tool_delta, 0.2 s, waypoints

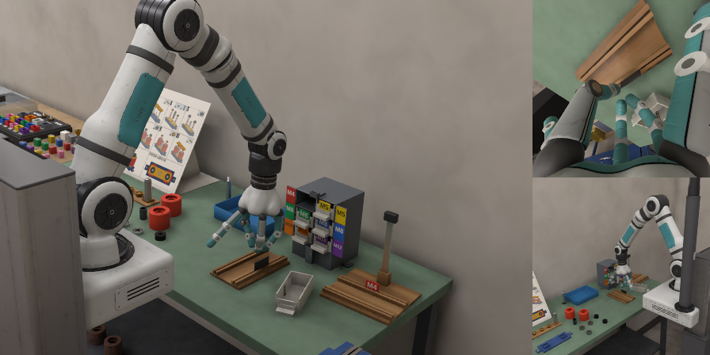R 11 769 1432, -5 100 -7, 67 -2 -74, 14, tips 0 -15 146, 113 -37 129, 9 12 147, -8 12 146, -113 -37 129. Base. Camera 852, 2 38 92, 100 -4 0

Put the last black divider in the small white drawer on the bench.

R515497498501508493499t500500500i501500499m500500500r500500500l500500500 B500500500
